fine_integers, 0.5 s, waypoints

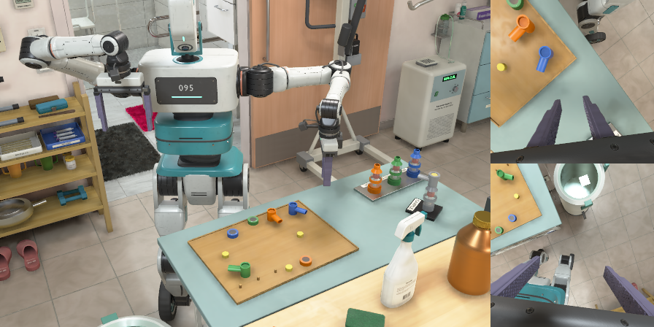R 321 -160 360, 0 0 -100, 1 -100 0, 128. L 218 469 116, 0 1 -100, -100 -1 0, 43. Base. Camera 1713 281 1030, -87 -5 -50, -5 100 -2
32057,-16014,36035,-31396,-145,-8,12800,21787,46851,11550,-22324,22065,140,4341,0,0,0

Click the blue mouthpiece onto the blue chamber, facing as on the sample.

32055,-16005,36069,-31390,-150,-11,12800,26933,35643,7473,-15651,27249,-21,4420,-2,-3,1
